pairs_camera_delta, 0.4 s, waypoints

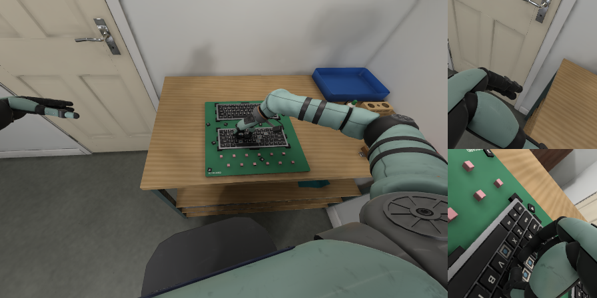R 77 -51 651, -3 53 85, -100 2 -5, 5, tips 15 26 91, 16 49 92, 5 38 54. L -346 -87 347, 66 -7 75, 71 37 -60, 81, tips 13 10 103, 18 -89 104, 3 -89 105. Camera 1359, 3 -54 -84

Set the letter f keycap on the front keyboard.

R: position x=+0 y=+2 z=+4 rotation rx=+0.1 ry=-0.1 rz=-0.1 grip=+1 thumb thumb_x=+0 thumb_y=-1 thumb_z=+0 index index_x=+0 index_y=+1 index_z=+0 middle middle_x=+0 middle_y=+0 middle_z=+0 | L: position x=+0 y=+0 z=+0
